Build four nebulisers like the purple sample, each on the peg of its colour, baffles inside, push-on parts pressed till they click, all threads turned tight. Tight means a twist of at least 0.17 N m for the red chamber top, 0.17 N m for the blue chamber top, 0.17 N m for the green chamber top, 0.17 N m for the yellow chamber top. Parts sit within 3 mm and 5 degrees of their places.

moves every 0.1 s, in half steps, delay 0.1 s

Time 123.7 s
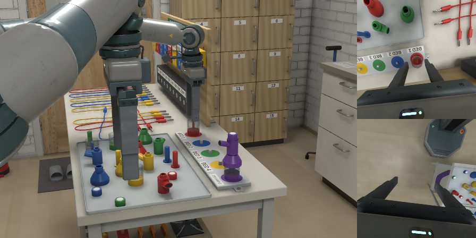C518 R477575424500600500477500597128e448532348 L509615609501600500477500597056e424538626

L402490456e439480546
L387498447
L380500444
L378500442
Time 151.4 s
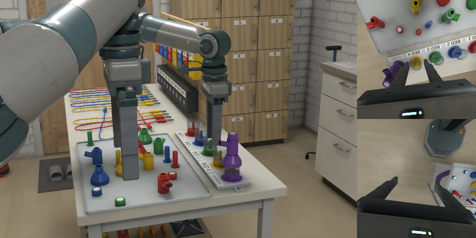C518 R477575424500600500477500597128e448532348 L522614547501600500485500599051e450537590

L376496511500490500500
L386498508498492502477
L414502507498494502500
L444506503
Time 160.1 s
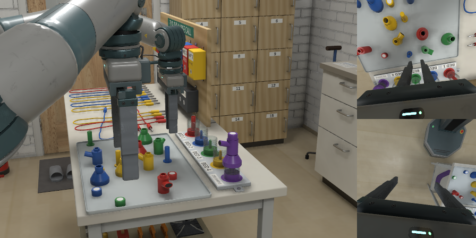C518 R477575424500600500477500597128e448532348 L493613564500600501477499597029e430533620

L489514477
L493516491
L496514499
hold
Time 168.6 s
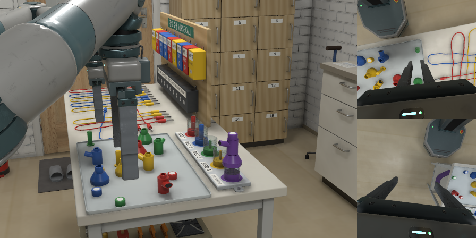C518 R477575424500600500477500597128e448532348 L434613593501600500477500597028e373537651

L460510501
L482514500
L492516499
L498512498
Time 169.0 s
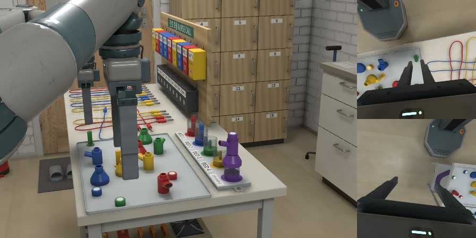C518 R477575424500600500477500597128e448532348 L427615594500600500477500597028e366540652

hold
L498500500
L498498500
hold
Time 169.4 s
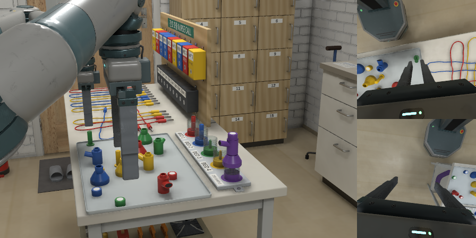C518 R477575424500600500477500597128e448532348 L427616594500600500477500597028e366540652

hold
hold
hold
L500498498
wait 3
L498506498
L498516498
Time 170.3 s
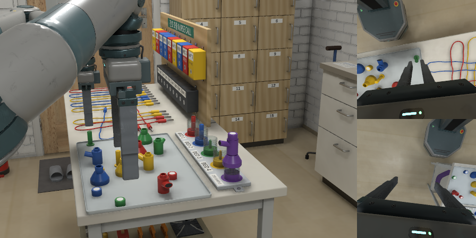C518 R477575424500600500477500597128e448532348 L427616593500600500477500597028e366540652

L498530498
L498540500
L498538498
L498528500
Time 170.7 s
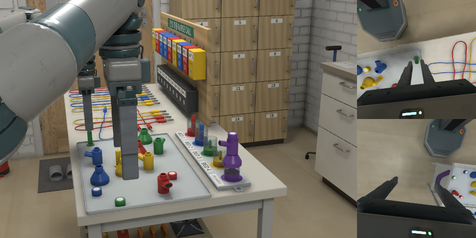C518 R477575424500600500477500597128e448532348 L427621593500600500477500597028e367542652

L498514498500500500500
hold
hold
L498498500500500500472
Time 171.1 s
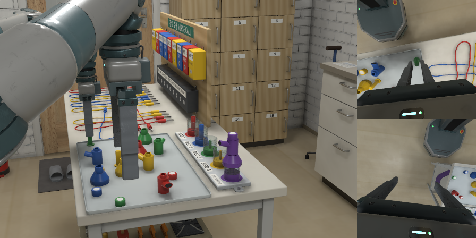C518 R477575424500600500477500597128e448532348 L427625593500600500477500597028e368543652

hold
hold
hold
L500496500
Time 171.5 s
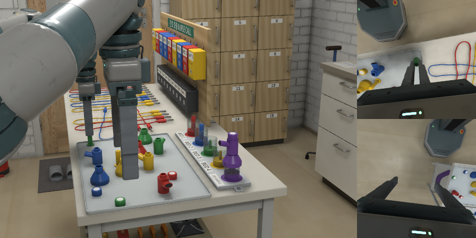C518 R477575424500600500477500597128e448532348 L427625593500600500477500597013e368543652

L500486500
L504472498e510484497
L517454494e520474496
L539446487
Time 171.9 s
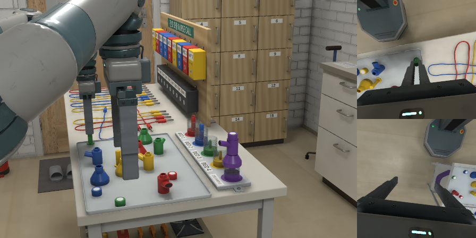C518 R477575424500600500477500597128e448531348 L428622593500600500477500597013e368541652

L570452479
L598462474
L615472468
L623474465e618474459
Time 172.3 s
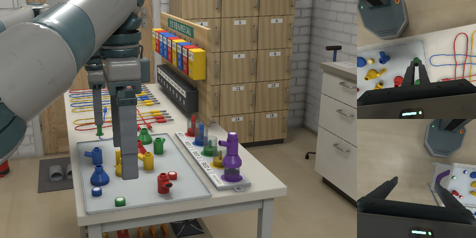C518 R477575424500600500477500597128e448532348 L438615590499600500477500597013e379537650

L625474464e613472454
L625474464e612474446
L625474466
L625476466
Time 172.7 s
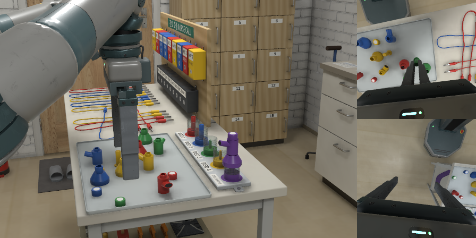C518 R477575424500600500477500597128e448532348 L463610583499600500477500597013e404532639

L627480466
L627484466
L627488466e597494422
L627490466
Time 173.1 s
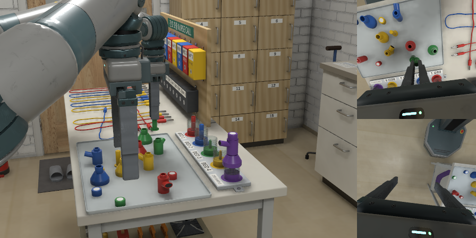C518 R477575424500600500477500597128e448532348 L486606577499600500477500597013e422530627

L627490466
L625490466
L615492470
L602496475
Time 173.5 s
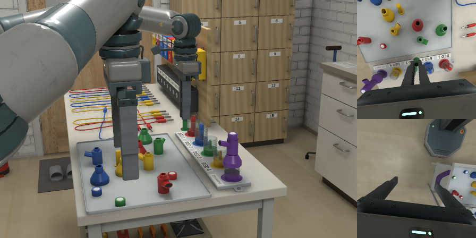C518 R477575424500600500477500597128e448532348 L507605571499600499477500597013e434531615

L574502483
L545508490
L520516498
L506518503
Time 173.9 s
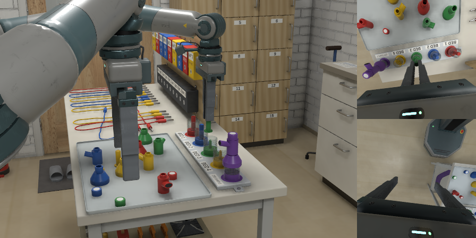C518 R478576424500600500477500597128e448532348 L522605567499600500477500597013e444533601

L498514502
hold
hold
hold
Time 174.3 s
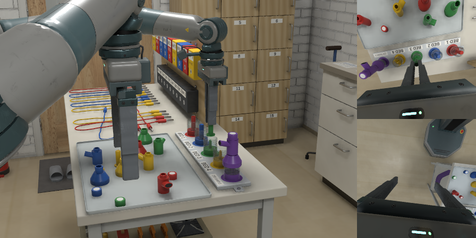C518 R477575424500600500477500597128e448532348 L523608567500600500477500597013e444534601

L498498502
hold
L498504502
L496514502
L497524504
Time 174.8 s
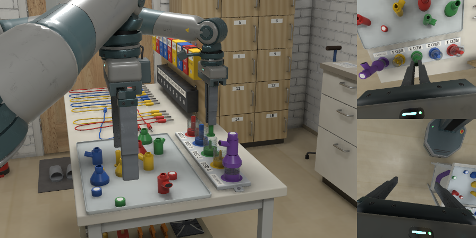C518 R477575424500600500477500597128e448532348 L523609567500600500477500597013e444535601

L497528504
L498530502
L498532502
L498530500500500498500
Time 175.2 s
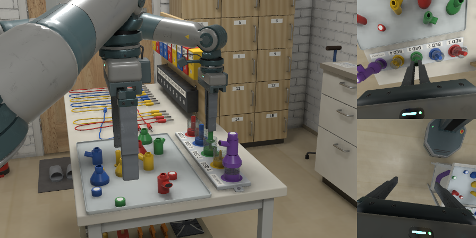C518 R477575424500600500477500597128e448532348 L523614568500600500477500597013e444537601

L496526500
L496516500
hold
hold
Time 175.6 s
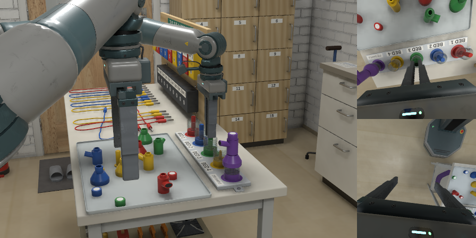C518 R477575424500600500477500597128e448532348 L523618568500600500477500597013e444540601

hold
L498498502
hold
L498498500500500500510
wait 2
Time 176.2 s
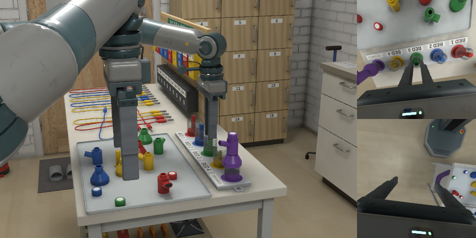C518 R477575424500600500477500597128e448532348 L523619567500600500477500597023e445540601

hold
L496492502
L496480502
L490466501500500500505
L479454496
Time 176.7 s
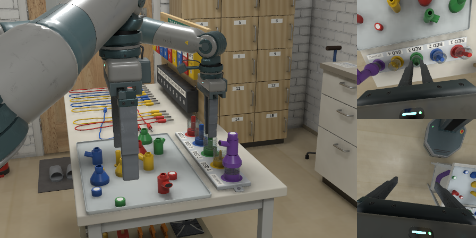C518 R477575424500600500477500597128e448532348 L523617568500600500477500597025e444540601

L455456491e481468525
L428470485e469472542
L403488478e460480553
L384500474e455486558
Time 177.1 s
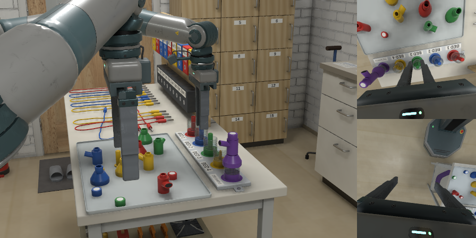C518 R477575424500600500477500597128e448532348 L514610566501600500477500597028e441534606

L376504471e453488556
L372506472
L371506470
L371506470
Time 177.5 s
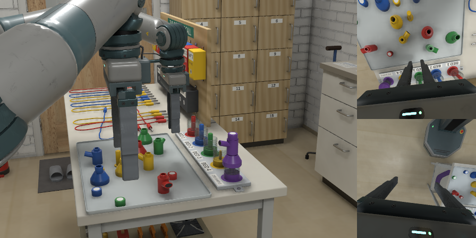C518 R477575424500600500477500597128e448532348 L490611560501600501477500597028e430531619

L371508470
L372508472e467498530
L378506473e473496524
L390506473e478494519
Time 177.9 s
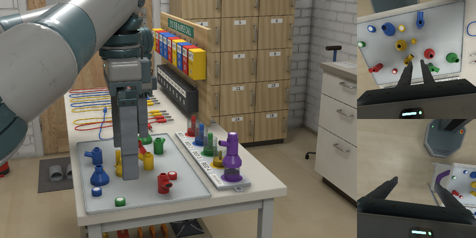C518 R477575424500600500477500597128e448532348 L470613555501600501477500597028e424531624

L413506481
L442508487
L467512494
L485518496
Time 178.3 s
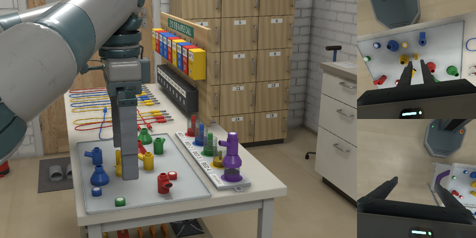C518 R477575424500600500477500597128e448532348 L457614552501600500477500597028e421530627

L494516499
hold
L498502500
hold
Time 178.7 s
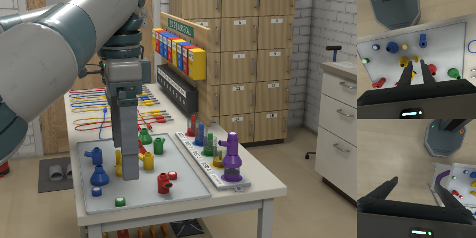C518 R477575424500600500477500597128e448531348 L455616551500600500477500597028e421532627

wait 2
L498506500
L496516500
L496530500
L498538500
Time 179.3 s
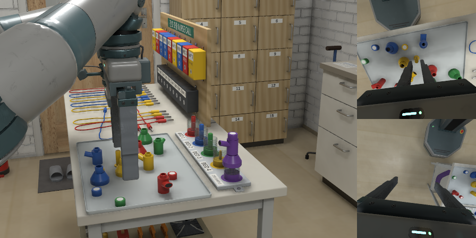C518 R477575424500600500477500597128e448531348 L455618551500600500477500597028e421533627

L498536500
L498528500
L498516500
hold
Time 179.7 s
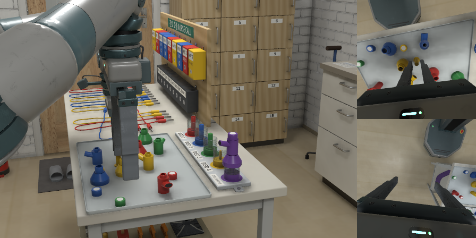C518 R477575424500600500477500597128e448531348 L455625551500600500477500597028e423537627

hold
hold
L498498500500500500472
hold
hold
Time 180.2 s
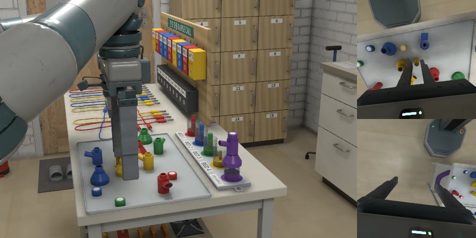C518 R477575424500600500477500597128e448531348 L455625551500600500477500597023e423537627

hold
L498492500
L498478500
L508456501e498470498
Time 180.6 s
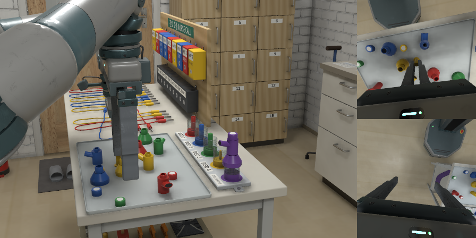C518 R477575424500600500477500597128e448531348 L455625551500600500477500597013e423537627

L526430501e501456492
L552418498e512452480
L580422494e525462471
L604442491e539472457
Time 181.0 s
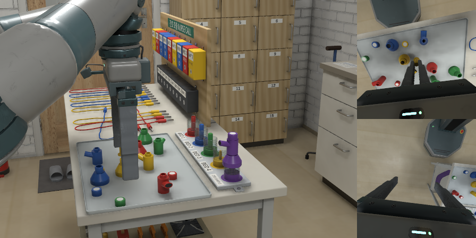C518 R477575424500600500477500597128e448532348 L460614551500600500477500597013e423531626

L620466493e548488450
L626482493e555502443
L630488492500500498500e557508439
L630492492e558510432
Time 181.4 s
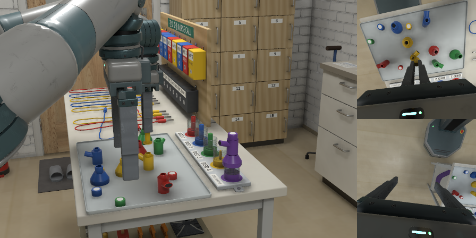C518 R477575424500600500477500597128e448532348 L480607550499600500477500597013e431527617

L630494492e559514426
L630492494e559514420
L630492494e561518410
L622494493e557518406
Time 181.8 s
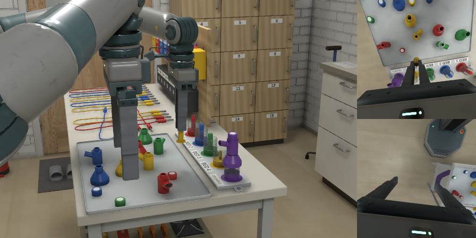C518 R477575424500600500477500597128e448532348 L504605548498600499477500597013e441529604

L610496494
L588500495
L560506499
L532514502
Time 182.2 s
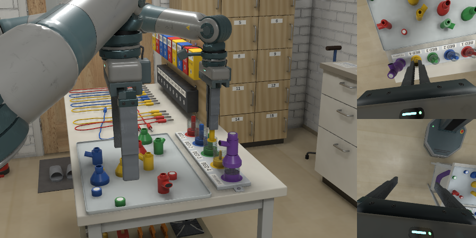C518 R478576424500600500477500597128e448532348 L524604546499600499477500597013e450532588

L512518503
L500518502
hold
hold
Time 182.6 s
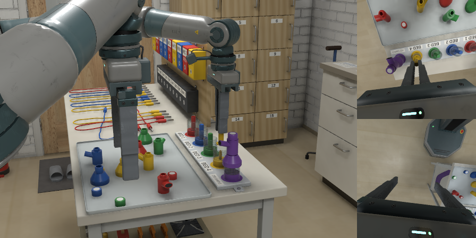C518 R477575424500600500477500597128e448532348 L529607546500600500477500597013e452534584

hold
hold
L498498502
L498500502
L498510502
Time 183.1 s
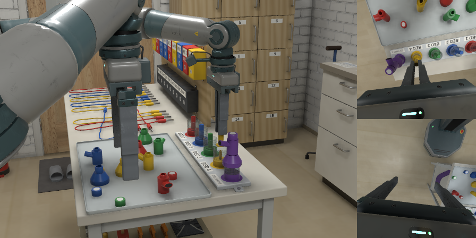C518 R477575424500600500477500597128e448532348 L529608546500600500477500597013e452535585

L496520502
L496526502
L496526502
L498530502
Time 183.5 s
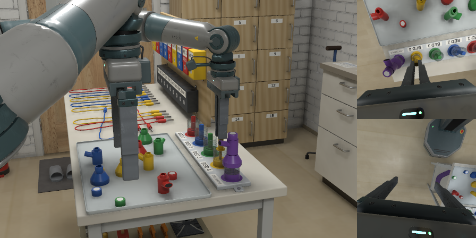C518 R477575424500600500477500597128e448532348 L529612546500600500477500597013e452537585

L498532500
L498530500
L498520500
L498510502500500498500
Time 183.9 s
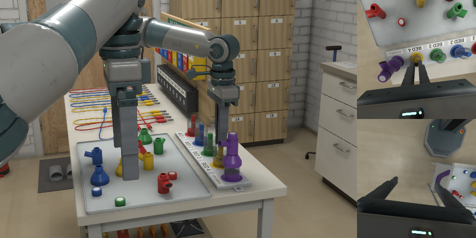C518 R477575424500600500477500597128e448532348 L529618546499600500477500597013e453540584

hold
hold
hold
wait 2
L496498500500500500510
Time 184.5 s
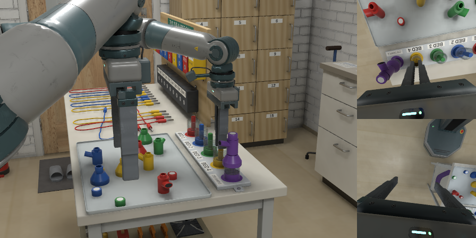C518 R477575424500600500477500597128e448532348 L529618546500600500477500597013e453541585

hold
hold
hold
L498492502
L498480502
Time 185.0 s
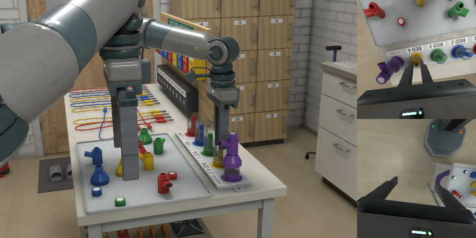C518 R477575424500600500477500597128e448532348 L528619546500600500477500597023e453541585

L492466503500496500540
L485454506500488500540
L465456514500468500527
L442470523500442500500
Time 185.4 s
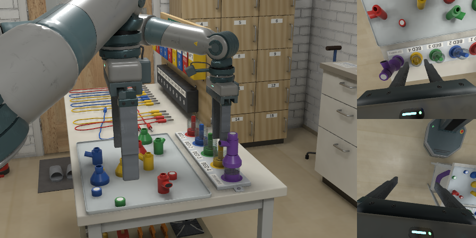C518 R477575424500600500477500597128e448532348 L528614547500600500475500597063e452538586

L419486532500418500500e457472578
L404498538500404500500e450462583
L396502541498396500500e444460584
L392506541498392500500
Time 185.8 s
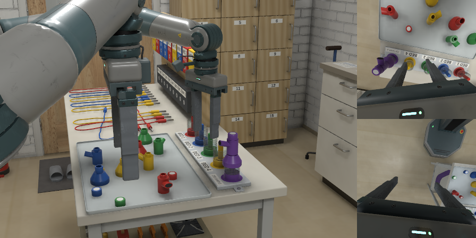C518 R477575424500600500477500597128e448531348 L514610552501600501430500572064e442529603

L390508542498388500500
L387510544498386502500
L385510546498384502500e434484571
L383508547498382502500e428480569
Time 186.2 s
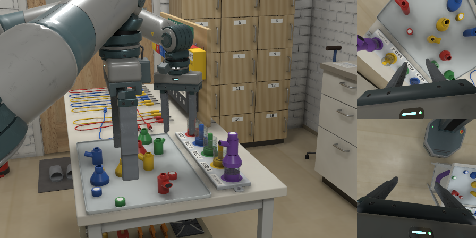C518 R477575424500600500477500597128e448532348 L497612559501600500402501520064e433526614

L383508547498382502500e425482566
L392508541498392502500
L408508536500406502500
L434510524500434502500
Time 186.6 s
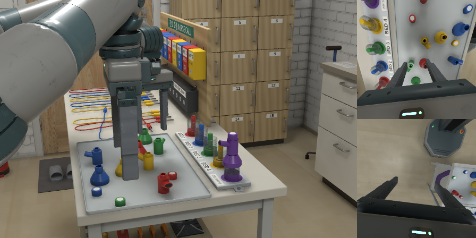C518 R477575424500600500477500597128e448532348 L477613567501600500413501451064e420523626

L462512515500460502500
L481514506500482502500
L492516503
L496512500500498500500
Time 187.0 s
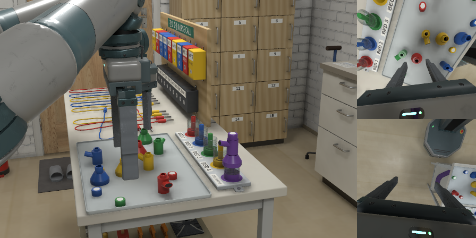C518 R477575424500600500477500597128e448532348 L468616570500600500433500426064e414523631

hold
hold
hold
hold
